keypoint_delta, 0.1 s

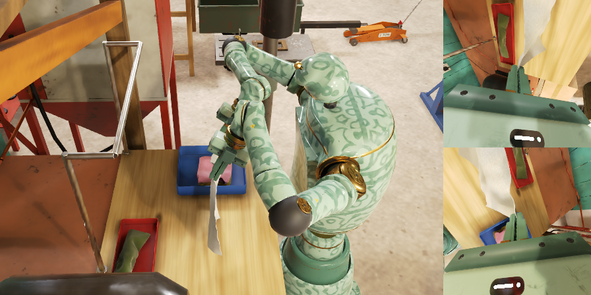R -12 926 1069, -56 80 -24, -83 -53 17, 2. L -20 867 860, -44 89 -14, 89 40 -21, 2. Base. Camera 1235, 0 66 75, 100 0 0

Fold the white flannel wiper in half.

R500489493509508516515515512 L501509492511504510518509506 B500500500
